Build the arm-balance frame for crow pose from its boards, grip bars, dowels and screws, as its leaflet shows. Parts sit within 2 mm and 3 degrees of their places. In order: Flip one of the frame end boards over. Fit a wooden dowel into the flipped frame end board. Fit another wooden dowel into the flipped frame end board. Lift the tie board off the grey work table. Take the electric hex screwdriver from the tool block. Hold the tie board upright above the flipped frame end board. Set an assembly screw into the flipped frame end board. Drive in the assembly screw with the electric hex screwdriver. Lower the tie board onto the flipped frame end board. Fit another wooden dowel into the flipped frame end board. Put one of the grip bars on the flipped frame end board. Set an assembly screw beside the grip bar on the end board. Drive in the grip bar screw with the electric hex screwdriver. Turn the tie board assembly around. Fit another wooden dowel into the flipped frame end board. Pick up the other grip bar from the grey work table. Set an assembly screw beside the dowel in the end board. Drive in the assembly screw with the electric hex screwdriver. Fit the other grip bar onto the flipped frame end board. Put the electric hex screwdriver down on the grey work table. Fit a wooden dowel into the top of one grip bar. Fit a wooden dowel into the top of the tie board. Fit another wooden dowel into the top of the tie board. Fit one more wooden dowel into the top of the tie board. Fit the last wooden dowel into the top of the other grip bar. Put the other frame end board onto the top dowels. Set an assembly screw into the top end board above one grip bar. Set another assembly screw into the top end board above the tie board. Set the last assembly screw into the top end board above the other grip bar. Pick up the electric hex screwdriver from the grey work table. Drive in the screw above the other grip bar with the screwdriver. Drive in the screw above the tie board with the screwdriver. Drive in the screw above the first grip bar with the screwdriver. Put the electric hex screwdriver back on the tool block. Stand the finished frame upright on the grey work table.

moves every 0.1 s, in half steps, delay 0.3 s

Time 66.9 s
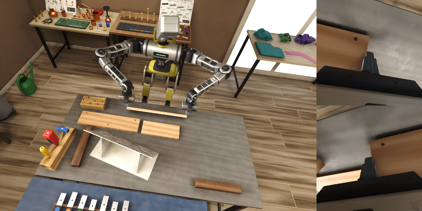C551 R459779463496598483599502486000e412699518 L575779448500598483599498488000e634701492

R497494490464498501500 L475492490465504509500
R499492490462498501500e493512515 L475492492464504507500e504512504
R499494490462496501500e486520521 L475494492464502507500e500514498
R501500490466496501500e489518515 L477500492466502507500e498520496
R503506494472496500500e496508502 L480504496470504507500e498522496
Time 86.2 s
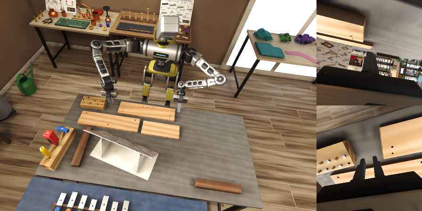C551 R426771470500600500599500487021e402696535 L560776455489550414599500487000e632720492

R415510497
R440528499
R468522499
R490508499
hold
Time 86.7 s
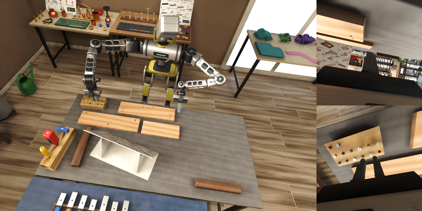C551 R398769470501600501599499486021e400698540 L560776455489550414599500487000e632720492

hold
hold
R502514500498500500500
R502530500
R500534502
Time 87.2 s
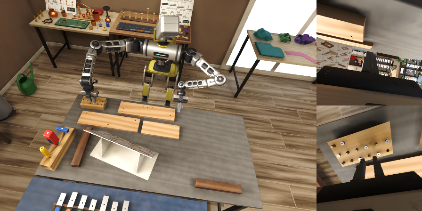C551 R394772470500600501599500487021e400699539 L560776455489550414599500487000e632720492

R500528500
R500516500
R500506500
hold
hold
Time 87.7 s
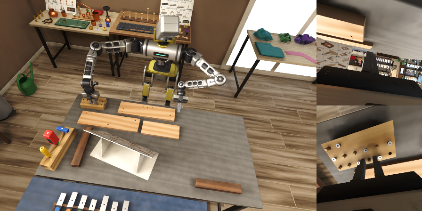C551 R395779470500600500599500486021e400701539 L560776455489550414599500487000e632720492

R500500500500500500479
hold
hold
hold
R500496500
R500478500
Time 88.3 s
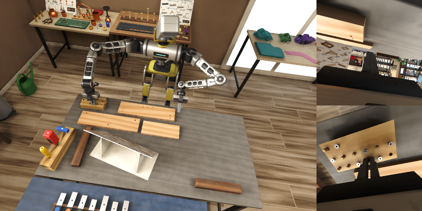C551 R395780470500600500599500487006e400702539 L560776455489550414599500487000e632720492

R500458500
R504446500
R512444501e499478510
R538460503e501478506
R569482504e502482502
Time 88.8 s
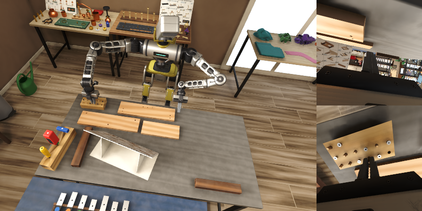C551 R395775470500600499599500487006e400700540 L560776455489550414599500487000e632720492

R593500504
R605506503
R609510503500500500500
R611510504
R611510504e517488464
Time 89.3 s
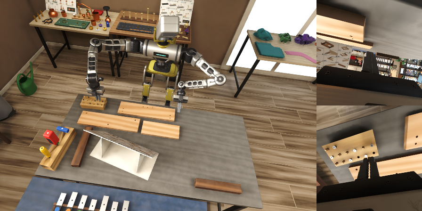C551 R408767471500600500599500487006e400696541 L560776455489550414599500487000e632720492

R611510504
R609510505
R609510505
R609510503e541490440
R611510504
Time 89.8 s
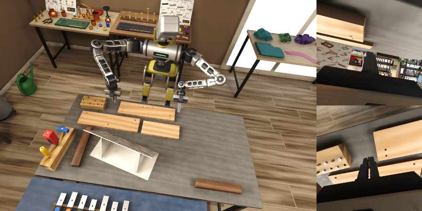C551 R439769472499600500599501486006e404694532 L560776455489550414599500487000e632720492

R609510505
R609510505
R607510505e565498440
R601514503e569500444
R568530502
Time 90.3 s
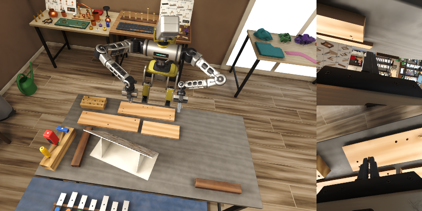C551 R469772473499600500599501486006e416692515 L560776455489550414599500487000e632720492

R536544501
R512532501
hold
hold
hold
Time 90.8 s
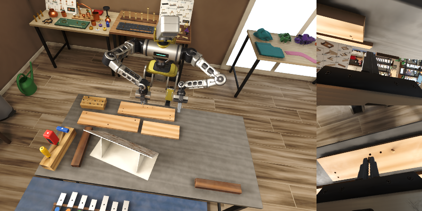C551 R490779474499600500599501487006e431695502 L560776455489550414599500487000e632720492

hold
R498508498
R498516498
R500520500
R500520500
R500512500
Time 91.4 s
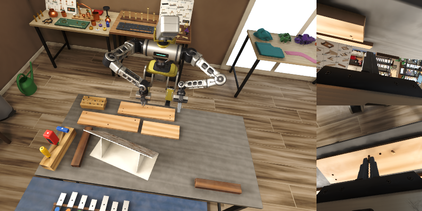C551 R490781473500600500599500486006e431696502 L560776455489550414599500487000e632720492

hold
hold
R500514498
R500524498
R500530498
R500532498
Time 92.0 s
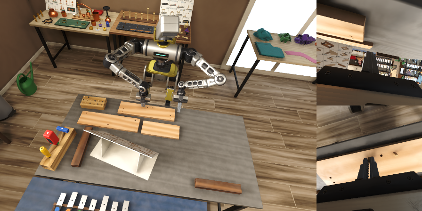C551 R490784474500600500599500487006e431698501 L560776455489550414599500487000e632720492

R500528500
hold
R500524500
R500522500
R500512500
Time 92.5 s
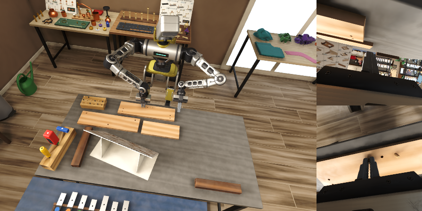C551 R490786473499600499599500486006e432700501 L560776455489550414599500487000e632720492

R500504500
R500502500
hold
hold
hold
R500502500500500500515
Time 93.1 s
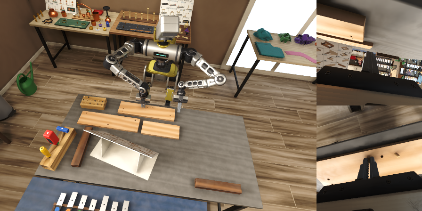C551 R490786473500600500599500486006e432700501 L560776455489550414599500487000e632720492

hold
hold
hold
R500486500
R500462500e495472507
R500454500
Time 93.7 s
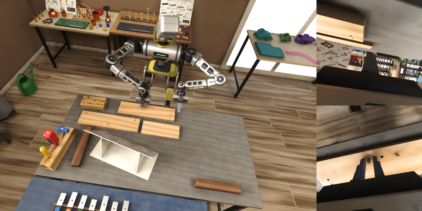C551 R490787473500600500599500486021e432700501 L560776455489550414599500487000e632720492

R500470500
R500476500
R500466500
R500466500
hold
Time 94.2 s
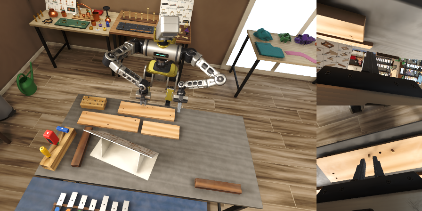C551 R490779473500600500599500486021e431695502 L560776455489550414599500487000e632720492

R500498500
hold
hold
B498500505
B492500519
B485500537
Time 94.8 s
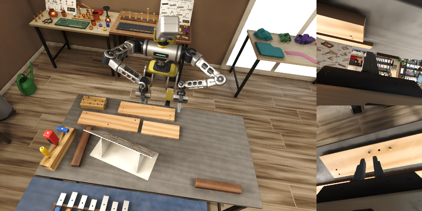C551 R490773473500600499599500486021e430693503 L560776455489550414599500487000e632720492

R502498502 B480499550
L502500502 B478499555
B480499550
B485499537
B493500518
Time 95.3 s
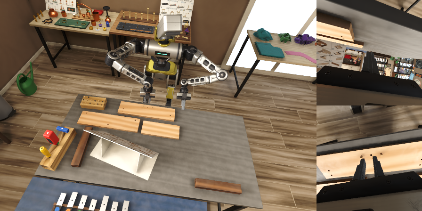C551 R501773476500600500600500496021e437693499 L572776464497550414600500497000e639720508

hold
hold
L498500498
hold
L500500500
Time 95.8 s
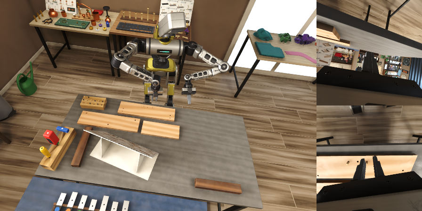C551 R512773480500600499600500508021e447693496 L584776477507550414600500508000e646720528

hold
hold
R495502466499506486540
R490504431499510470540
R487504415499512464540
R487504417497512466540
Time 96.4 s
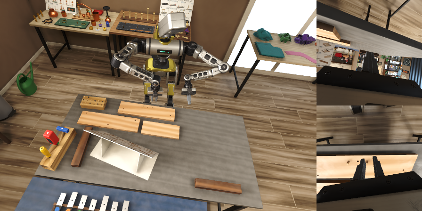C551 R512773480500600499600500507021e446693496 L584776476507550414600500508000e646720527

R487502417497514466540e471532513
R487502421499520468516
R492502451512546479500
R497502484527574490500
R502498500534588493500e498488502
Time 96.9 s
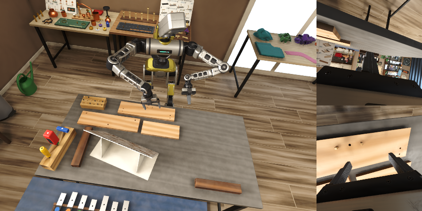C551 R509774459529596497595470497103e435702500 L584776476507550414600500508000e646720527

R500500502536590495500
R500500500538590495500
R500500500538592495500e506482497
R500500500538590495500
R500500496534584493500
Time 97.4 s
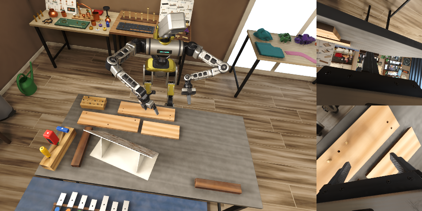C551 R507774453538592494567468433110e434703501 L584776476507550414600500508000e646721528

R495500468525556484500
R491500439512526473500
R487502425503512470500
R485502423501510468500
R487500423501510468500
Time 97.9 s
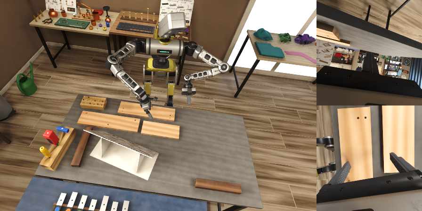C551 R507774450542591494499494400110e435702500 L584776476507550414600500508000e646720527

R486504429501508470500
R491518449500506478500
R495534470499504488500
R499526486499502494500
R500508496500502498500
